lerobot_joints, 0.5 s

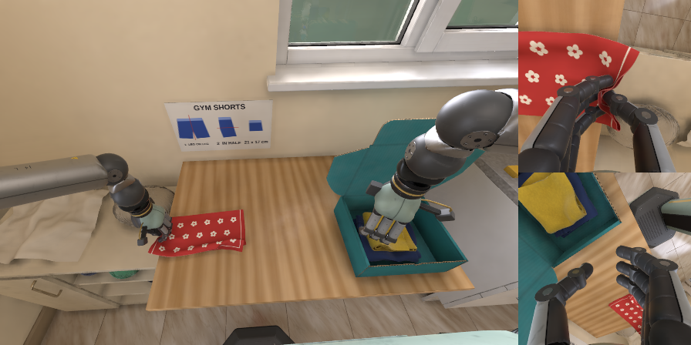R joints 128 66 -123 138 -80 10 9, 367 -303 240, 1 0 -100, -87 49 -1, 31, tips 0 -25 145, 23 24 147, 0 24 146, -23 24 147. L joints 86 53 -114 102 -63 -6 51, 478 305 40, 0 -3 -100, -6 100 -3, 0, tips 0 6 145, 23 2 146, 0 -12 148, -23 0 145. Torso joints 830. Base. Camera 133 -4 714, 66 -4 -75, -6 -100 0
{"right_j1.pos": 127.5, "right_j2.pos": 65.9, "right_j3.pos": -123.3, "right_j4.pos": 138.4, "right_j5.pos": -80.1, "right_j6.pos": 10.3, "right_j7.pos": 8.7, "right_grip.pos": 25, "right_thumb_x.pos": 0.0, "right_thumb_y.pos": -25.2, "right_thumb_z.pos": 145.2, "right_index_x.pos": 23.0, "right_index_y.pos": 24.1, "right_index_z.pos": 146.5, "right_middle_x.pos": 0.0, "right_middle_y.pos": 23.7, "right_middle_z.pos": 146.4, "right_ring_x.pos": -23.0, "right_ring_y.pos": 23.6, "right_ring_z.pos": 146.6, "left_j1.pos": 86.5, "left_j2.pos": 53.0, "left_j3.pos": -114.1, "left_j4.pos": 102.0, "left_j5.pos": -62.8, "left_j6.pos": -6.4, "left_j7.pos": 51.1, "left_grip.pos": 0, "left_thumb_x.pos": 0.0, "left_thumb_y.pos": 6.2, "left_thumb_z.pos": 145.0, "left_index_x.pos": 23.0, "left_index_y.pos": 1.5, "left_index_z.pos": 145.6, "left_middle_x.pos": 0.0, "left_middle_y.pos": -11.7, "left_middle_z.pos": 148.4, "left_ring_x.pos": -23.0, "left_ring_y.pos": 0.1, "left_ring_z.pos": 145.3, "t1.pos": 829.6, "forward.pos": 0.0, "left.pos": 0.0, "turn_left.pos": 0.0}

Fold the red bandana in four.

{"right_j1.pos": 127.2, "right_j2.pos": 66.0, "right_j3.pos": -123.5, "right_j4.pos": 138.3, "right_j5.pos": -79.9, "right_j6.pos": 9.9, "right_j7.pos": 8.6, "right_grip.pos": 25, "right_thumb_x.pos": 0.0, "right_thumb_y.pos": -25.4, "right_thumb_z.pos": 145.1, "right_index_x.pos": 23.0, "right_index_y.pos": 23.7, "right_index_z.pos": 146.7, "right_middle_x.pos": 0.0, "right_middle_y.pos": 23.9, "right_middle_z.pos": 146.4, "right_ring_x.pos": -23.0, "right_ring_y.pos": 23.8, "right_ring_z.pos": 146.6, "left_j1.pos": 93.7, "left_j2.pos": 44.1, "left_j3.pos": -114.3, "left_j4.pos": 106.3, "left_j5.pos": -72.8, "left_j6.pos": -4.9, "left_j7.pos": 64.7, "left_grip.pos": 0, "left_thumb_x.pos": 0.0, "left_thumb_y.pos": 2.2, "left_thumb_z.pos": 143.0, "left_index_x.pos": 23.0, "left_index_y.pos": 0.5, "left_index_z.pos": 145.6, "left_middle_x.pos": 0.0, "left_middle_y.pos": -3.8, "left_middle_z.pos": 145.4, "left_ring_x.pos": -23.0, "left_ring_y.pos": -0.4, "left_ring_z.pos": 145.1, "t1.pos": 831.7, "forward.pos": -0.1, "left.pos": 0.0, "turn_left.pos": 0.0}
